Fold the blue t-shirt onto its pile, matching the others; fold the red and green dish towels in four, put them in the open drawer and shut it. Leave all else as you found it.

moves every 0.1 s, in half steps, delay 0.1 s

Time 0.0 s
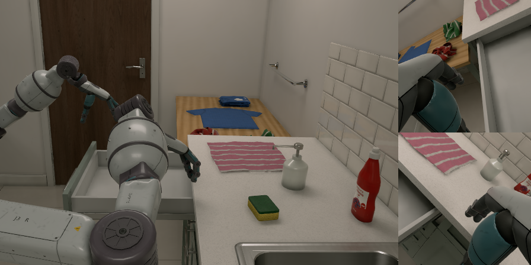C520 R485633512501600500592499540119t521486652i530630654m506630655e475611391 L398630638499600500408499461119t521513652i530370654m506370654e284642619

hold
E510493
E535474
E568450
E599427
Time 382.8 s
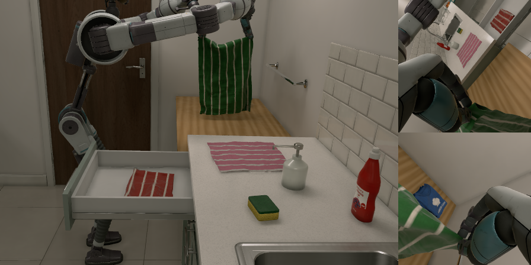C520 R574548819534594501493502600000t522551650i530570653m506571653e508523698 L504550813541591501493502600000t521449651i529431653m506430653e406542907

hold
hold
R498514490 L498512490500500502500
R495526482500500502500 L497526480500500504500
R497534474 L497534474500500506500
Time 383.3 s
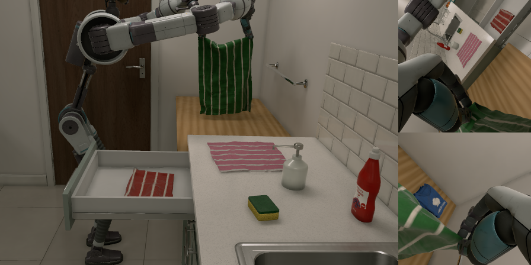C520 R573549818534594501492502600000t522551650i530570653m506571653e508523697 L504551813540591501492502600000t521449651i529431653m506430653e406542906

R499530474502500502500 L497532474
R499532472500500504500 L497530472500500504500
R497532470500500504500 L499532470
R499530468500500504500 L499532468500500504500e516502493
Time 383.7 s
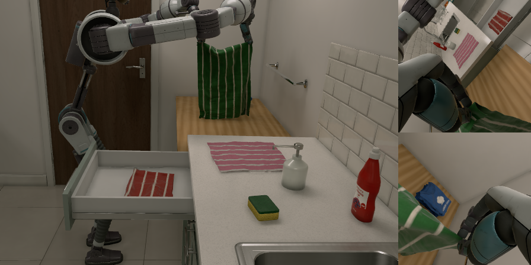C520 R573556813532595501493502600000t522551650i530570653m506571653e510528690 L503558807537593501492502600000t521449651i529431653m506430653e409544906

R501534466500500504500 L499534468498500504500
R501534468500500504500 L501530468498500504500
R499536468498500504500e501514472 L501534468
R499532468498500504500e499512470 L501532468500502502500
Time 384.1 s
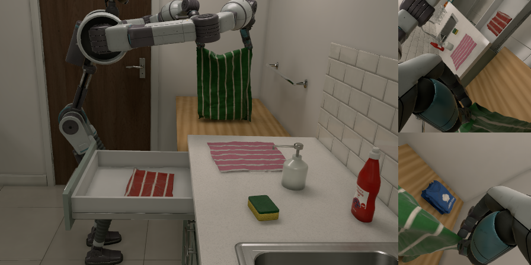C520 R572563806530595501493501600000t522551650i530570653m506571653e510532683 L503565800535594501492502600000t521449651i529431653m506430653e412546904

R499532468500500504500e499516468 L499532468500502504500
R501536464500500506500 L499536464500500504500
R500540460 L500540458500500504500
R502542456500500504500 L502542458500500504500
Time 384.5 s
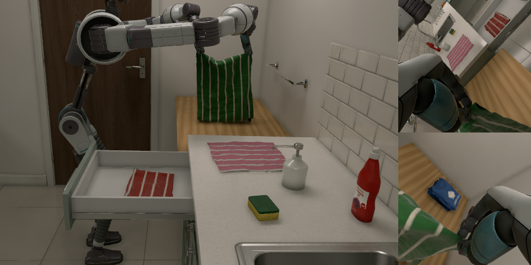C520 R572570799527596500492502600000t522551650i530570653m506571653e510536676 L503573793532595501493502600000t521449651i529431653m506430653e417548902

R502542458500500506500 L502542458498500506500
R502542458 L502542460e529508483
R502542460500500504500e495518464 L500542460500500504500
R500542458500500504500 L500540458500500504500
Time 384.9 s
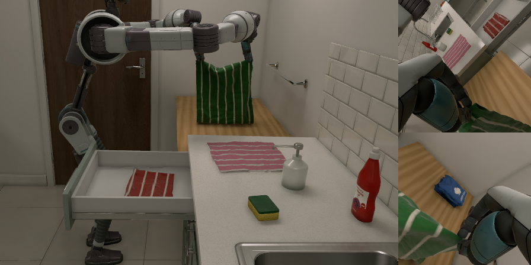C520 R573579790524597501493501600000t522551650i530570653m506571653e509541668 L503582784529596501492502600000t521449651i529431653m506430653e424551899

R500538458500500504500 L500540458500500504500
R500544458498500506500 L502542458500500504500
R502546458 L502544458498500504500
R502542458500500504500 L502542460498500504500
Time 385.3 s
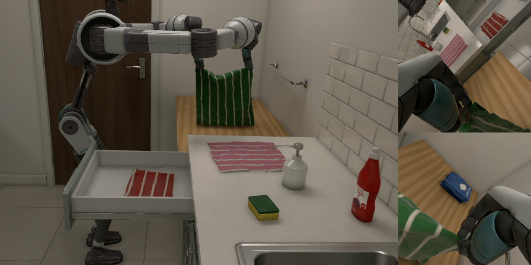C520 R572588781521598500492501600000t522551650i530570653m506571653e507546661 L503591775526597501492501600000t521449651i529431653m506430653e431554894

R500542458500500504500 L500540460500500504500
R500542458500500504500e489518468 L500540458500500506500
R500540458500500504500e489514470 L502542458
R502542458500500504500 L502542458498500504500
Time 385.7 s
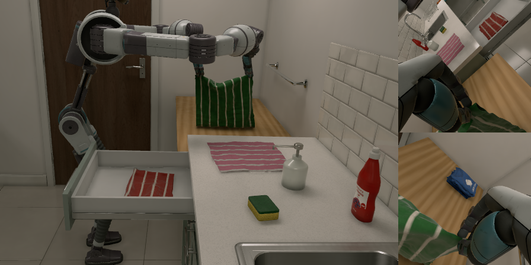C520 R573598772519598500492501600000t522551650i530570653m506571653e505551654 L503600766522598501492501600000t521449651i529431653m506430653e437558889

R502544458500500504500 L502542458498500504500
R504542456498500504500 L502540458500500504500e531514473
R502538456498500504500 L504538458500500504500e531512471
R502538456500500504500 L502538456e531516469
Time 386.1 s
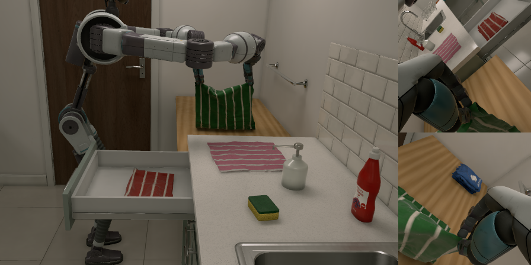C520 R573607763516599500492501600000t522551650i530570653m506571653e503556648 L504609757519598501492501600000t521449651i529431653m506430653e444562883

R502540456500500504500 L502540456500500502500
R502540456 L502540456500500504500
R502538458500500504500 L504538458498500504500
R502540458e487512477 L502538458498500504500
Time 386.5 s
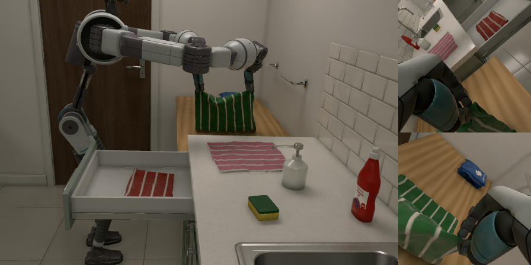C520 R574615753513599500492501600000t522551650i530570653m506571653e500560642 L504617748516599501492500600000t521449651i529431653m506430653e451566876

R504540456500500504500 L502540458
R502540456 L502538456500500502500
R500542456498500504500 L502540456500500504500
R504540456 L502540456500500504500
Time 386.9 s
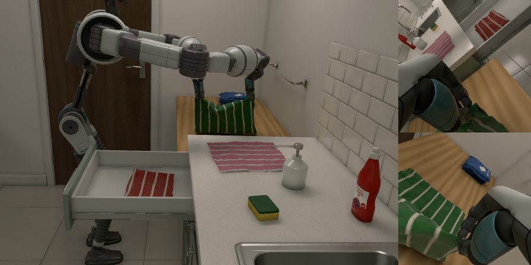C520 R574624745511599501492500600000t522551650i530570653m506571653e498564637 L505626739513599500492501600000t521449651i529431653m506430653e456571869

R504538456500500504500 L502538456500500504500e523518463
R502536456 L504534458e523516463
R502530456500500502500 L502530456e521516463
R502530456 L502530456498500502500e519520463
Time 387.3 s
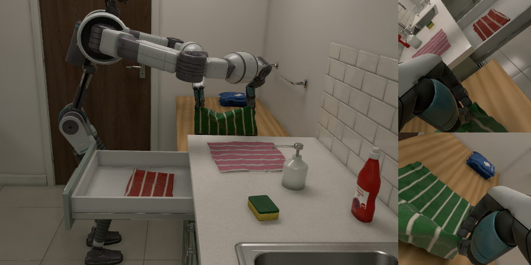C520 R575631735508600500492500600000t522551650i530570653m506571653e495567633 L505634729510599501492500600000t521449651i529431653m506430653e461575861

R502526456500500502500 L502526456
R502528456 L502528456
R502528456498500502500e489504482 L502528456500500502500
R502526456498500502500e489502484 L504528456
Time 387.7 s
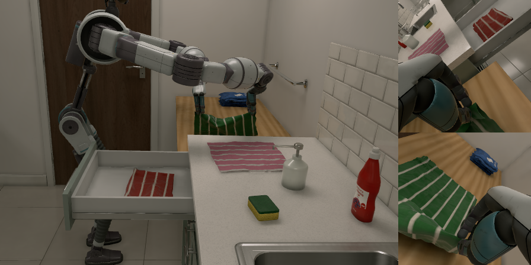C520 R575638726507600501492500600000t522551650i530570653m506571653e492570629 L506640720509600500492501600000t521449651i529431653m506430653e465580853

R502528454e487508485 L502528456
R504526454500500502500e487510486 L502526458500500500500
R502528458e490510488 L502524460
R501518476e494506492 L503516474
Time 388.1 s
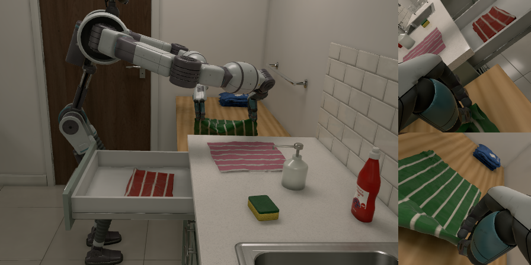C520 R576643716506600500492500600000t522551650i530570653m506571653e489571626 L506646710508600500492500600000t521449651i529431653m506430653e468583844

L500506490498500500500
hold
hold
L500500502500500500500
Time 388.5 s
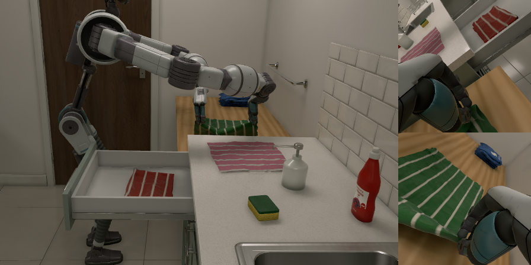C520 R576646713505600500492500600000t522551650i530570653m506571653e489572625 L506648707507600500492501600000t521449651i529431653m506430653e469585841

R500500498
R502500496
R502502496 L502502500
hold
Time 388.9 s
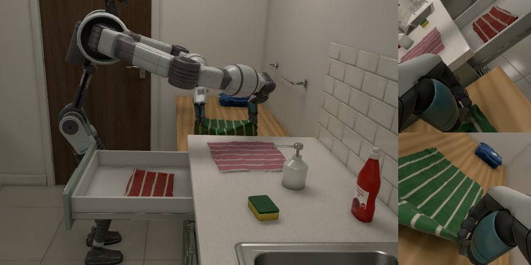C520 R576646713505600500492501600000t522551650i530570653m506571653e489572625 L506648707507600500492501600000t521449651i529431653m506430653e469585841

R500500500
hold
hold
hold
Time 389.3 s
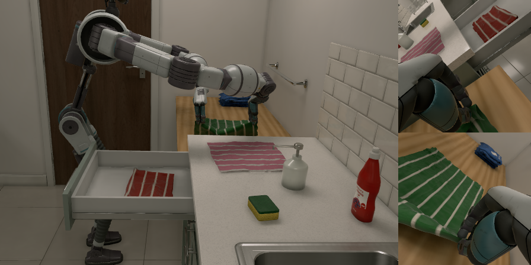C520 R576646712505600500492501600000t522551650i530570653m506571653e489572625 L507648707507600500492501600000t521449651i529431653m506430653e469585841

hold
R501492514 L501492516
R501484528500502498500 L501484532
R502480538500502496500 L502480540500502500500
R502482538 L498480540
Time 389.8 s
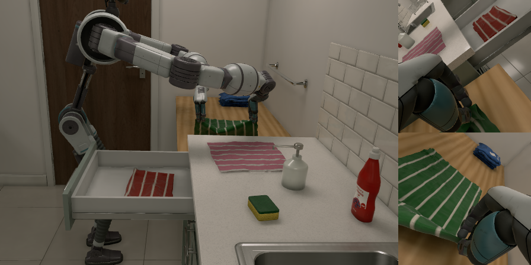C520 R576644716506600500493501600000t522551650i530570653m506571653e489572626 L507646711507600500492501600000t521449651i529431653m506430653e468584844

R501480536502500496500 L500480538
R501480532 L502482538e489480530
R501480532500502496500 L499482536
R501482534500502496500e510486512 L500482538500502500500
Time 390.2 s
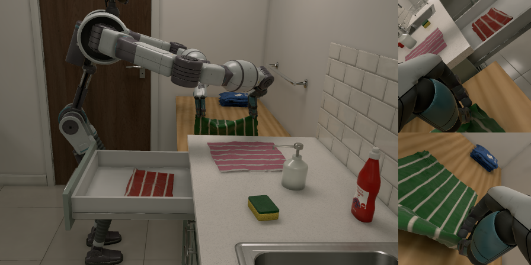C520 R577640723509600500493500600000t522551650i530570653m506571653e491571628 L507642720507600500493501600000t521449651i529431653m506430653e466581851

R500488540e511490514 L500488542
R502492544502502498500e513496519 L502492546502502502500
R504494546 L502496548502502502500
R504494542500502496500 L504494546
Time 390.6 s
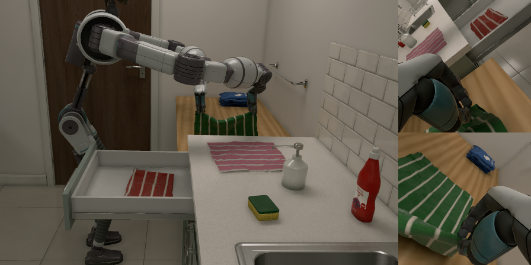C520 R577637732511599500495500600000t522551650i530570653m506571653e493569631 L507639729507600500495500600000t521449651i529431653m506430653e462579858

R500498544 L502498546500502500500
R502496544500502498500 L502494546
R502494544502502498500 L500494548500502500500
R502496544 L500496546
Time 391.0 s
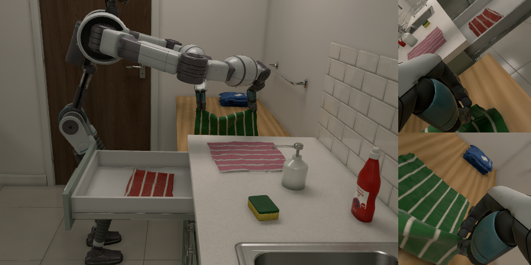C520 R578636741512599500496500600000t522551650i530570653m506571653e496569637 L507638739508600500496500600000t521449651i529431653m506430653e457578865

R502496544500502498500e513492523 L502496546e479490531
R502496544500502498500e515490525 L502498546502502502500e479488529
R502502544 L502504548e477494527
R502510544 L502510548e473502527
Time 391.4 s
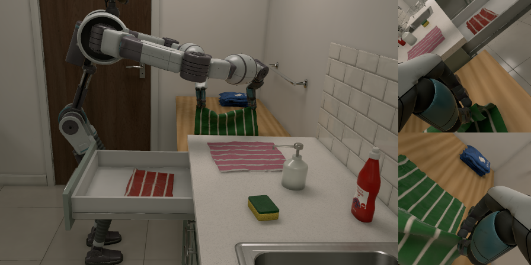C520 R578635751513599500497500600000t522551650i530570653m506571653e499568642 L507638749507600500497500600000t521449651i529431653m506430653e452577872

R502516546 L502514546e473504527
R504514544500502500500 L502514546500502502500e475504525
R502514546 L502514546e475504525
R502512546 L502514548e473504525
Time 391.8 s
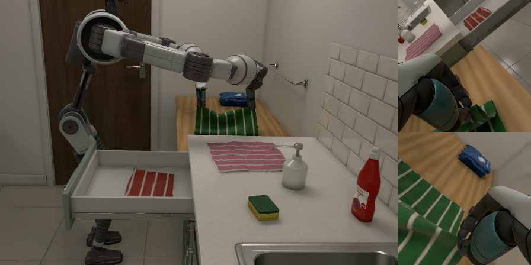C520 R578638760513599500498500600000t522551650i530570653m506571653e502570650 L508641759506600500498500600000t521449651i529432653m506430653e446578877

R502514544 L502514546e473504523
R502512544502502500500 L502512546e475502521
R502514544 L502514546500502502500e475502521
R502518544 L502516546
